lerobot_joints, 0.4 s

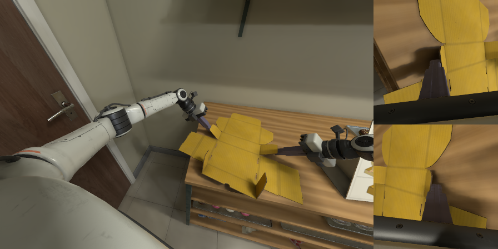R joints 72 34 -81 52 114 -56 10, 662 -169 859, 27 59 -76, -1 -79 -62, 0. L joints 67 30 -67 49 103 -62 10, 665 165 859, 25 -60 -76, 0 -79 62, 0. Torso joints 366. Base. Head 28 41. Camera 145 39 1343, 67 35 -66, 47 -89 0
{"right_j1.pos": 72.2, "right_j2.pos": 33.7, "right_j3.pos": -81.1, "right_j4.pos": 52.5, "right_j5.pos": 114.1, "right_j6.pos": -55.6, "right_j7.pos": 10.4, "right_grip.pos": 0, "left_j1.pos": 67.0, "left_j2.pos": 30.3, "left_j3.pos": -66.9, "left_j4.pos": 48.9, "left_j5.pos": 103.3, "left_j6.pos": -62.2, "left_j7.pos": 10.1, "left_grip.pos": 0, "t1.pos": 365.6, "forward.pos": 0.0, "left.pos": 0.0, "turn_left.pos": 0.0, "pan.pos": 27.7, "tilt.pos": 41.0}

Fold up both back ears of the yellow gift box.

{"right_j1.pos": 81.0, "right_j2.pos": 28.8, "right_j3.pos": -89.3, "right_j4.pos": 59.0, "right_j5.pos": 102.1, "right_j6.pos": -56.2, "right_j7.pos": 28.5, "right_grip.pos": 0, "left_j1.pos": 75.5, "left_j2.pos": 26.9, "left_j3.pos": -77.5, "left_j4.pos": 57.0, "left_j5.pos": 93.3, "left_j6.pos": -61.8, "left_j7.pos": 27.4, "left_grip.pos": 0, "t1.pos": 365.0, "forward.pos": 0.0, "left.pos": 0.0, "turn_left.pos": 0.0, "pan.pos": 27.7, "tilt.pos": 41.0}
